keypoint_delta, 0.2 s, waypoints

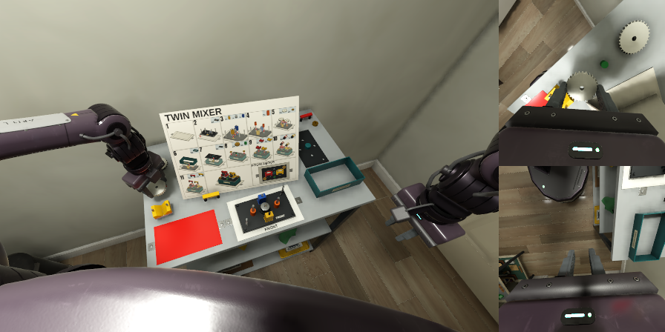R 345 498 160, 0 100 0, -31 0 95, 26. L -306 621 342, 0 100 1, 45 -1 90, 56. Base. Head 9 56. Camera 690, 0 83 56, 100 0 0

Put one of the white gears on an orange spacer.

R500500500 L516453498493501489506499505 B500500500 E499500
